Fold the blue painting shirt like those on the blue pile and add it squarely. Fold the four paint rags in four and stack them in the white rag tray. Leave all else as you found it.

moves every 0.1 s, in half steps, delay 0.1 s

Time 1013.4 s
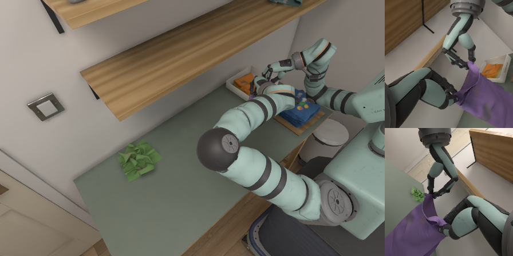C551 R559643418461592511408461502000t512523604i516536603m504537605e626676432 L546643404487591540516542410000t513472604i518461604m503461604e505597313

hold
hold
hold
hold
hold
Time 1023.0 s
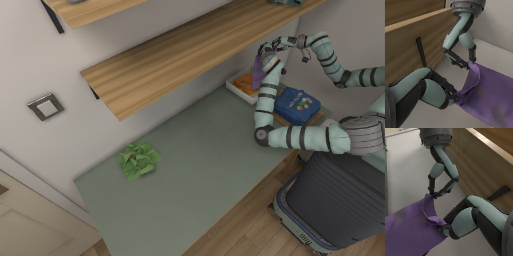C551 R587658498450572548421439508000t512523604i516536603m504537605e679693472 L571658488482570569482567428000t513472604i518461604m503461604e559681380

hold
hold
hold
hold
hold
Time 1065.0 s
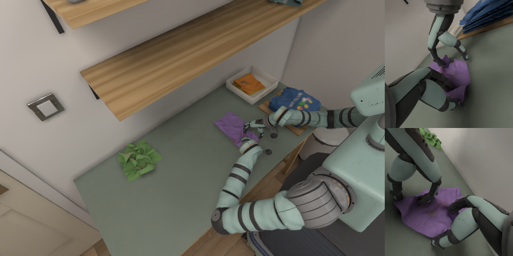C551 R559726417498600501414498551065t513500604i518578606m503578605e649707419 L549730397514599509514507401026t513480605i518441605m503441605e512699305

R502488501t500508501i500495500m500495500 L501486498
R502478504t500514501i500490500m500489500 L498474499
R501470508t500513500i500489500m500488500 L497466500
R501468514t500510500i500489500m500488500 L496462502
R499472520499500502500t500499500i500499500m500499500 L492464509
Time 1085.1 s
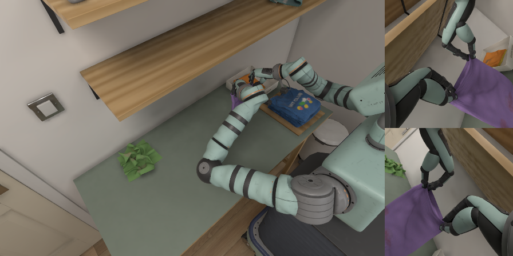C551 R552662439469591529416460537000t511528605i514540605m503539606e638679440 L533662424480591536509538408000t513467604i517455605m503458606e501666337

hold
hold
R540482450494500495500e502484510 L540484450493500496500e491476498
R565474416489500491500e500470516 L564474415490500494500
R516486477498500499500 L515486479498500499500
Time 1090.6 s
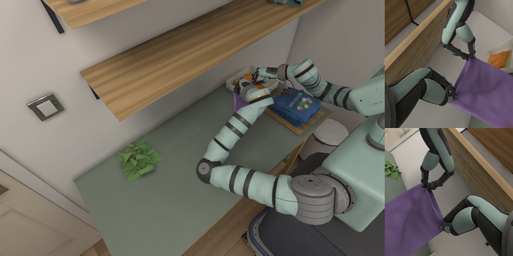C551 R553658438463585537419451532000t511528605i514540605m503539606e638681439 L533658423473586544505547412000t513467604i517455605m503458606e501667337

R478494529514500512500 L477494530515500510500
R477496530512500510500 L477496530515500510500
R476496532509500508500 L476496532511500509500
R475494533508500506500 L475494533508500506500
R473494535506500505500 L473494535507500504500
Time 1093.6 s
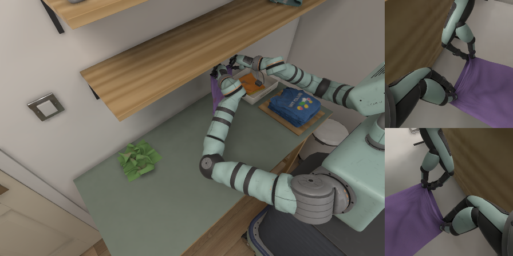C551 R532656464451570552428434521000t512528605i514540605m503539606e635677440 L512656449461571559497563423000t513467604i517455605m503458606e504667341

B502478500
B502466500
B503456500
B504447500
B504441500
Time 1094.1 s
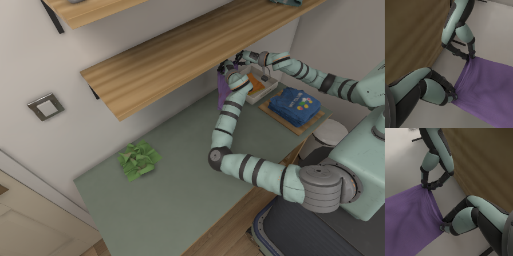C551 R545656476451570552428434521000t512528605i514540605m503539606e651677454 L525656461461570559497564423000t513467604i517455605m503458606e519667355

B504438500
B504437500
B504438500
B504441499
B504447499
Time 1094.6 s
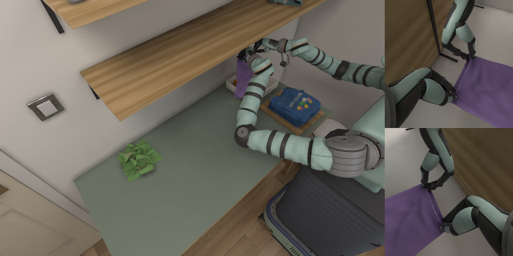C551 R571656499451570552428434521000t512528605i514540605m503539606e676677477 L551656484461571559497563423000t513467604i517455605m503458606e544667378

B503455500
B502464500
B502475500
B501487500
hold
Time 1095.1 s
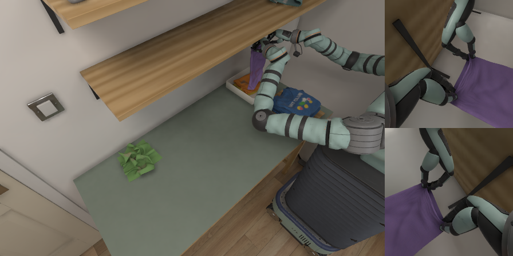C551 R586656513451570552428434521000t512528605i514540605m503539606e688677489 L567656498461571559497563423000t513467604i517455605m503458606e557667389

hold
hold
hold
hold
hold
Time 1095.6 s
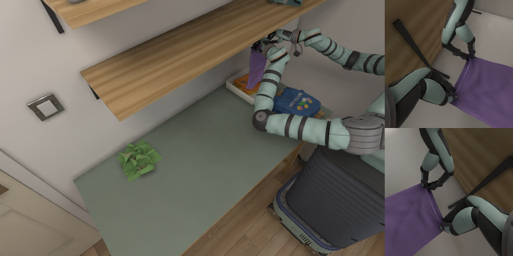C551 R586656513451570552428434521000t512528605i514540605m503539606e689677489 L566656498461571559497563423000t513467604i517455605m503458606e557667390

hold
hold
hold
hold
hold
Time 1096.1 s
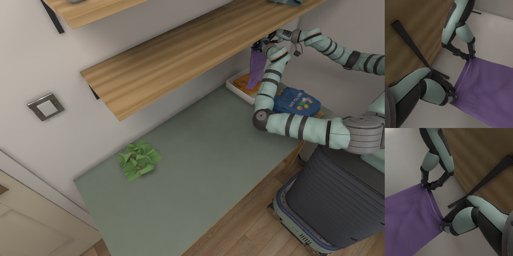C551 R586656513451570552428434521000t512528605i514540605m503539606e689677489 L566656498461571559497563423000t513467604i517455605m503458606e557667390

hold
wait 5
R503494497 L503494497
Re492506506 Le496506507
R501494498e488514511 L501494498e493512512
Re486518514 Le490518515
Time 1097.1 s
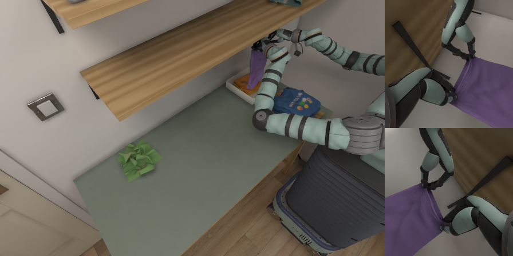C551 R586656513451570552428434521000t512528605i514540605m503539606e688678490 L566656498461571559497563423000t513467604i517455605m503458606e556668391

Re484518516 Le490518515
R503492497e483522517 L503492497e489520519
Re479524519 Le488522521
Re478524520 Le488524521
Re478524520 Le489524522
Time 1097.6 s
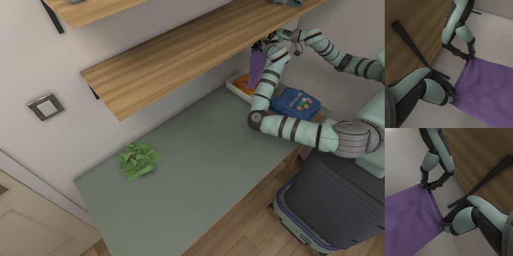C551 R586656513451570552428434521000t512528605i514540605m503539606e683684494 L566656498461571559497563423000t513467604i517455605m503458606e553674396

R501496498e477522518 L501496498e489524522
R503496497e479522516 Le490522521
R503496497e481518513 Le493518518
Re485514511 L503496497e494516513
R503498497e491510508 Le497512510
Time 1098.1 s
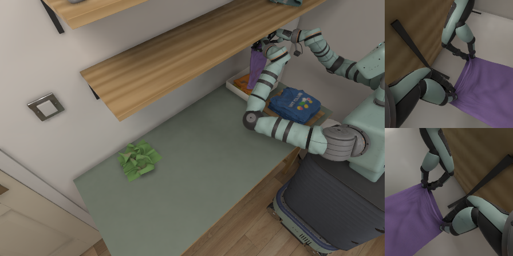C551 R586656513451570552428434521000t512528605i514540605m503539606e677690499 L566656498461570559497563423000t513467604i517455605m503458606e550679401

Re495510503 L503500497
hold
hold
L501498498
hold
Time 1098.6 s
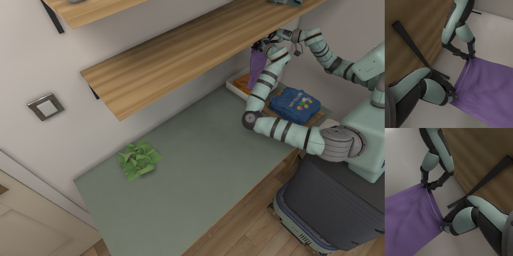C551 R586656513451570552428434521000t512528605i514540605m503539606e676690499 L566656498461570559497564423000t513467604i517455605m503458606e550680401

hold
hold
hold
hold
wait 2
R497498503 L497498503
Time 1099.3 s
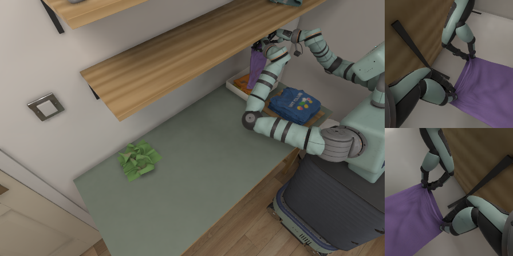C551 R586656513451570552428434521000t512528605i514540605m503539606e676691499 L566656498461570559497563423000t513467604i517455605m503458606e550680401

R492498509 L492498509
R489498517502500501500 L488498514502500501500
R485498521 L486498520
R482500524502500501500 L482500524503500503500
R481500526503500503500 L478500526
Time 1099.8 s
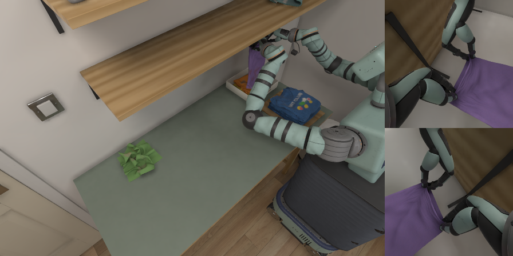C551 R582657517451569553428433521000t512528605i514540605m503539606e675689499 L563656502461570560497564423000t513467604i517455605m503458606e551680403

R480498527 L478498526502500501500
R480498527 L480498527503500503500
R480498527502500501500 L480498527
R480498527 L480498527
R480496527 L480496527
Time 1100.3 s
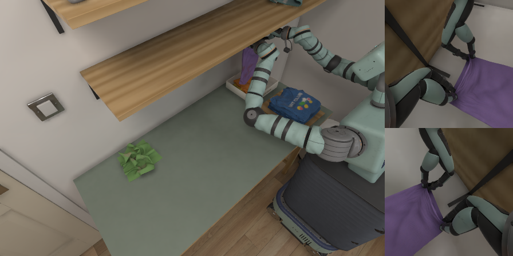C551 R576657526450568554429432520000t512528605i514540605m503539606e673687498 L556657511460568561496565424000t513467604i517455605m503458606e553678406

R480498527 L481498526
R480498527502500501500 L481498526
R480496527 L478496526
R481496526 L481496523
R483496520 L485496521
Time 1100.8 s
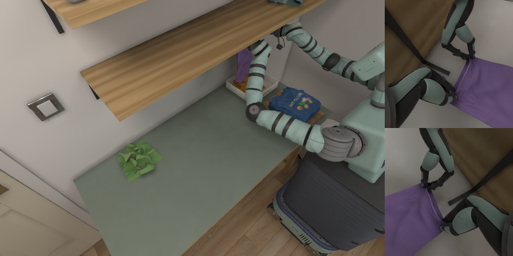C551 R569657534450568554429432519000t512528605i514540605m503539606e669683497 L550657519460568561496565424000t513467604i517455605m503458606e556675410

R488498514 L489498517
R492496509 L492496509
R496496505 L497496503
hold
hold
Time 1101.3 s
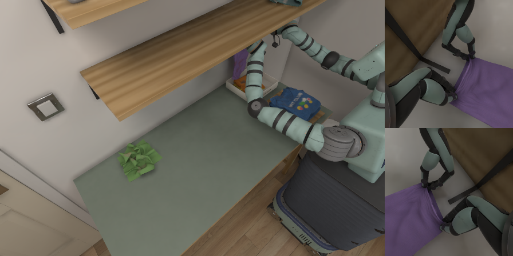C551 R566657538450568554429432519000t512528605i514540605m503539606e667681497 L547657522460568561496565424000t513467604i517455605m503458606e557674411

hold
hold
hold
hold
hold
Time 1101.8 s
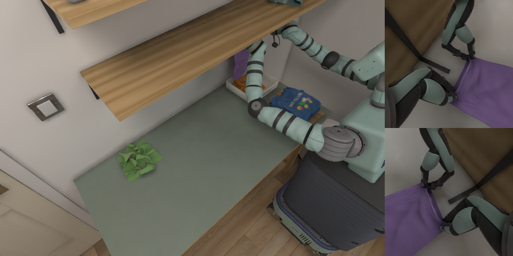C551 R566657538450568554429432519000t512528605i514540605m503539606e667681497 L547657522460568561496565424000t513467604i517455605m503458606e557674411

hold
hold
R506498492 L505498494
R510498488 L509498486
R514500483498500499500 L513500482498500499500
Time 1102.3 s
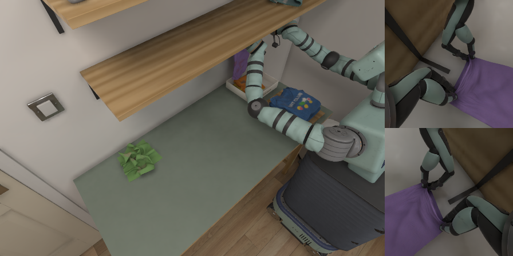C551 R567657537450567554429432519000t512528605i514540605m503539606e668682497 L548657522460568561496565424000t513467604i517455605m503458606e557674411

R515502479 L515502479
R516504477497500497500 L516504477498500499500
R516510477 L518510476497500497500
R516514477497500497500 L516514477497500497500
R516518477497500497500 L515518479497500497500
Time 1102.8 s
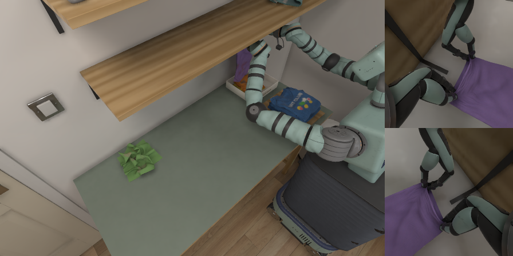C551 R571660532451569552428433521000t512528605i514540605m503539606e671686498 L552660516461570560497564423000t513467604i517455605m503458606e555678408

R517520480497500497500 L517520480497500497500
R517520480497500497500 L517520480497500497500
R515518479497500497500 L515518479495500496500e492510488
R515518479495500496500 L515518479
R515518479e513510503 L515518479497500497500
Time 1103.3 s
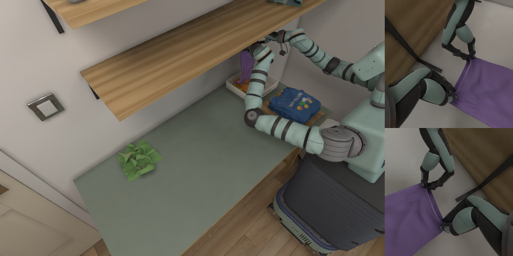C551 R575666526453572550427436523000t512528605i514540605m503539606e674692498 L556666511463573558499562421000t513467604i517455605m503458606e553683404

R517520480497500497500e514512502 L515518479495500496500
R517520480495500496500 L517518480
R515518479495498496500 L517518480496500499500
R514518480497498497500 L515520479494500498500
R514518480497500497500 L514520480495500496500
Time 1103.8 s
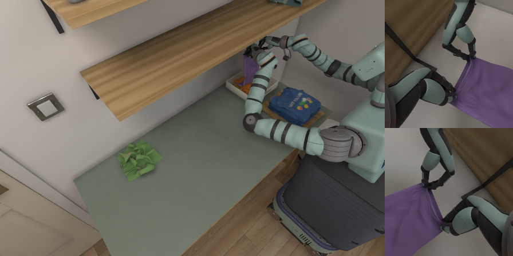C551 R579672521454575548425439524000t512528605i514540605m503539606e678696498 L560672506464575555500559419000t513467604i517455605m503458606e552687401

R514518480495500496500 L514518480497500497500
R514518480495500496500 L514518480497500497500
R517520480495500496500 L517518480495500496500
R517520480495500496500 L517520480494500495500
R515518482495500496500 L514520480495500496500
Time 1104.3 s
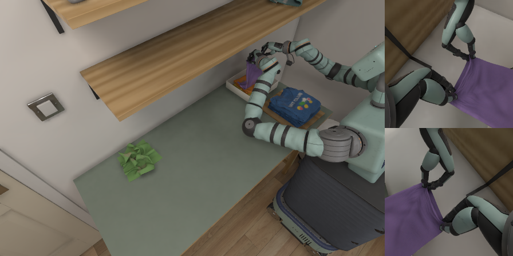C551 R583679516457578545423442527000t512528605i514540605m503539606e680701497 L564679501467579552502556417000t513467604i517455605m503458606e551691399

R514518480495500496500 L514520480495502496500
R514520480495500496500 L514518480494502498500
R514520480494500495500 L514518480494500498500
R514518480494500495500 L515520482495500496500
R514520480495500496500 L515520482494500495500
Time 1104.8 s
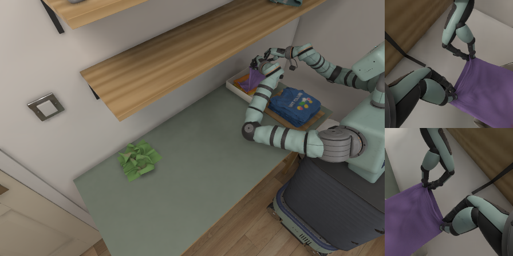C551 R587685511460582541421447530000t512528605i514540605m503539606e683705496 L568685496470582549503552415000t513467604i517455605m503458606e551695396

R514520480494500495500 L514520480494500495500
R514518483492500494500 L513520482492500494500
R513516485492500494500 L514516483492500494500
R513514485493500496500 L513514485493500496500
R510510488495500496500 L510510488493500496500
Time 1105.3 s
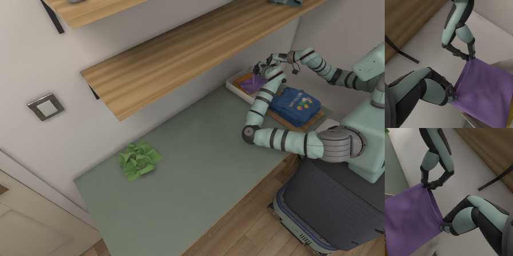C551 R591691507464586536418453533000t511528605i514540605m503539606e685708495 L572691491474586543506546412000t513467604i517455605m503458606e551697394

R505508491495500496500 L505508491495500496500
R501506496495500496500 L501506498495500496500
R499506502495500496500 L497504503495500496500
R495506509492500494500 L495506506494500495500
R493510512490500494500 L492510509491500492500
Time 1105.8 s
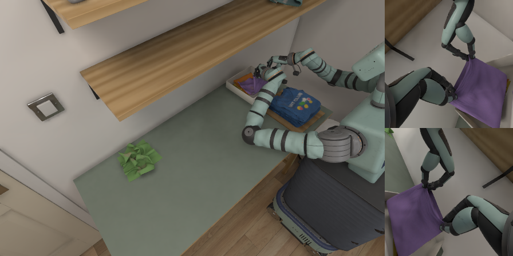C551 R591694506468589531416458535000t511528605i514540605m503539606e684708494 L572694491478589539508541409000t513467604i517455605m503458606e551697395

R490512515488500493500 L490514515488500493500
R487514518489500491500 L487514518488500493500
R485516518489500491500 L485514518488500490500
R483516520488500490500 L483516520488500490500
R484514523486500491500 L482514524488500493500
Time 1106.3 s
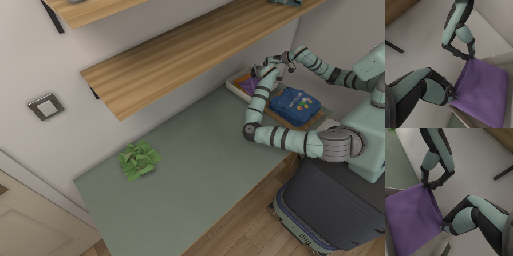C551 R588699511476595521413469539000t511528605i514540605m503539606e680705495 L568699495486595528511530405000t513467604i517455605m503458606e552695399

R482514524486500491500 L482514524488500493500
R482516524489500491500 L482516524488500490500
R484518523489500491500 L482518521488500490500
R485520521489500491500 L485522521489500491500
R485524518488500493500 L485524521489498491500
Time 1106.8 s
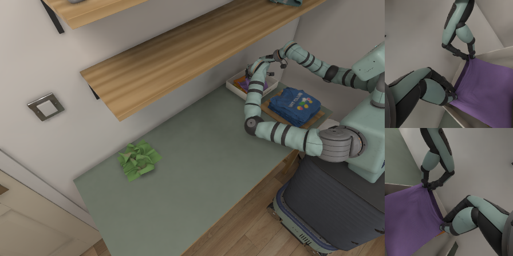C551 R582705517485598509411482542000t511528605i514540605m503539606e674700494 L563705502495598517513517402000t513467604i517455605m503458606e556692405

R487524518488500493500 L486524517488498493500
R490522515491500492500 L488522514490500494500
R491518511494502495500 L492518509494500495500
R495512506495502496500 L495512506495500496500
R499504502 L499504502
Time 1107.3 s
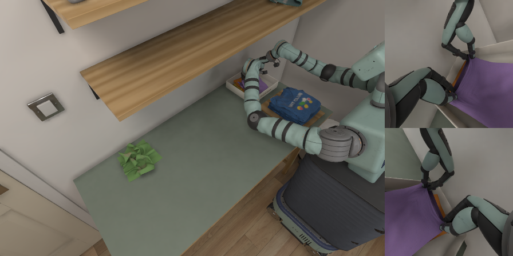C551 R579712522492600500410493544000t511528605i514540605m503539606e669698493 L560712506502600507514507401000t513467604i517455605m503458606e559690409

L501498498
hold
hold
R503500497498500499500 L501500498498500499500
R503504497497500497500 L501504498497500497500
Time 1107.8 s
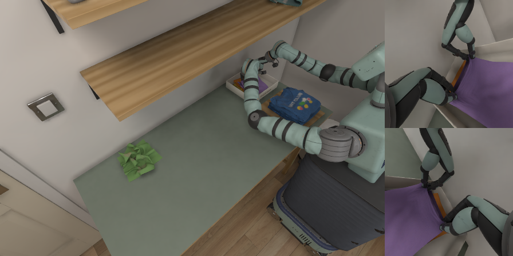C551 R579713522493600499410494544000t511528605i514540605m503539606e669698493 L559713507503600506514506401000t513467604i517455605m503458606e560690410

R501506498495500496500 L503506497495500496500
R503510497494500495500 L501510496494500495500
R503512497492500494500 L501512496494500495500
R503512497492500494500 L504512495494500495500
R503508497494500498500 L504508495495500496500
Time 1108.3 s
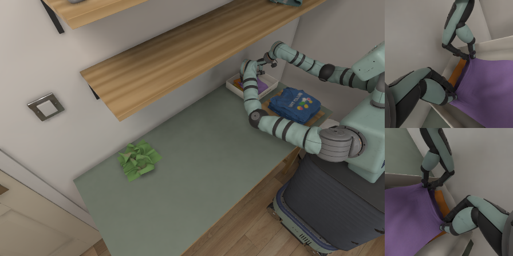C551 R579717521498600493410501544000t511528605i514540605m503539606e667697492 L560717506508600501514500401000t513467604i517455605m503458606e561691411

R503504497497500497500 L503504497496500499500
R503500497 L501502498
L501498498498500499500
hold
hold
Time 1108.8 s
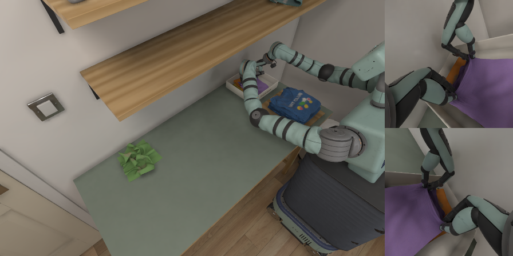C551 R579718521499600492410503544000t511528605i514540605m503539606e667697492 L560718506509600498514497401000t513467604i517455605m503458606e562690412

R503502497502500501500 L503502497502500501500
R503506497503500503500 L503506497503500503500
R503512497506500502500 L501512496505500507500
R503516497507500504500 L502516494506500508500
R504518495507500504500 L504516495506500505500
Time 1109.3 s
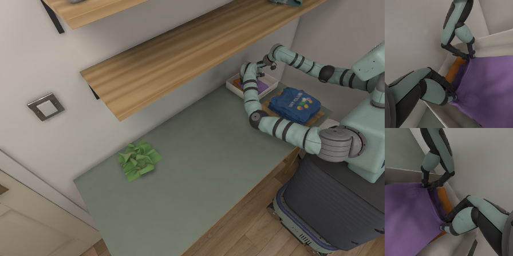C551 R579721521497600495410499544000t511528605i514540605m503539606e669700492 L560721506505600502514501401000t513467604i517455605m503458606e561693410

R504518495507500504500 L503516497506500505500
R503512497507500504500 L503514497505500507500
R503508497 L503510497
R501502498502500501500 L503502497502500501500
hold
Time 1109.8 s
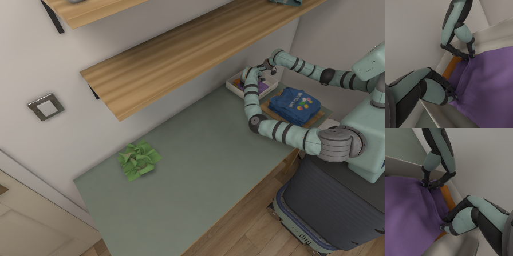C551 R579725521495600500410495544000t511528605i514540605m503539606e671703491 L560725506501600505514505401000t513467604i517455605m503458606e561696408

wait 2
Li500508497
Rt502510496i502496498m501501498 Lt500493497i500502498m500500498
Rt501498499i502509501m500513500 Lt500505499i501492500m500489499
Rt501490499i502518501m500523501 Lt499514500i501485500m500484500
Rt501488500i502520501m500517500 Lt499517501i500485501m501487499
Ri502517499m501512499 Lt500512501i500491501m500489500
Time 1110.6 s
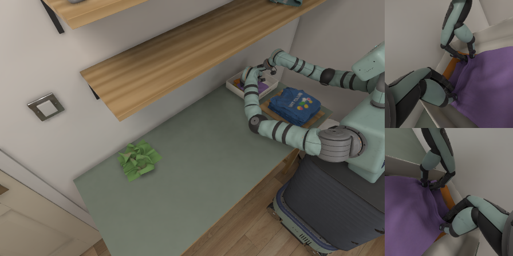C551 R579725521495600500410495544016t513524604i517551606m503555606e671703491 L560725506501600505514505401015t513474604i518445605m503447606e561696408

Rt500496500i501508499
hold
Rm500501500 Lm500499500
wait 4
L501496498
R498496499 L502496501
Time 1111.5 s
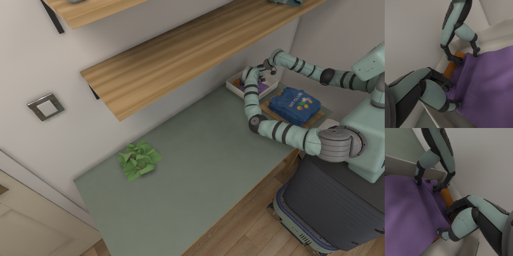C551 R579725521495600500410495544032t513517604i518562605m504562605e671703491 L560725506501600505514505401030t513482605i518440606m503439605e561696408

R497496500 L500496503
L500496503
R498498499 L500496503
R497496500 L500496503
R497496500 L500496503
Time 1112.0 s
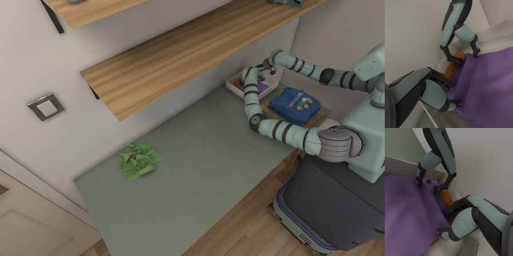C551 R578725521495600500410495544032t513517604i518562605m504562605e670702491 L560725507501600505514505401030t513482605i518440606m503439605e561696409

R498496499 L502496501
R498496499 L502498501
R498496499 L502498501
L502496501
hold
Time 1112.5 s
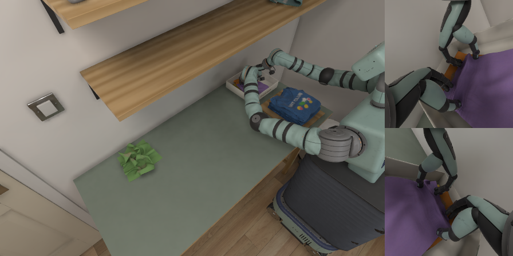C551 R577725522495600500410495544032t513517604i518562605m504562605e669702491 L560725508501600505514505401030t513482605i518440606m503439605e562695410

hold
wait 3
R501490498 L503490497
R501482498 L503480497
R501472498 L501472498
R503464497 L500466497
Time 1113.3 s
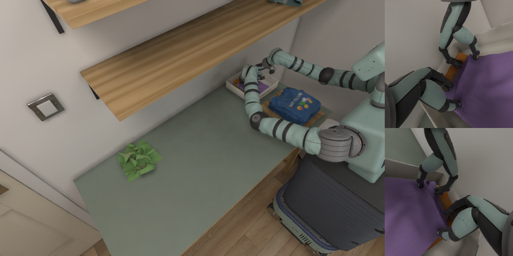C551 R577723522495600500410495544032t513517604i518562605m504562605e668700491 L560723509501600505514505401030t513482605i518440606m503439605e562694411

R506460500502500501500 L498460493502500501500
R507460501500500503500 L498458490503500500500
R510460501500500503500 L496460489504500498500
R512464502500500503500 L495464488
R510472503500500503500 L495472488
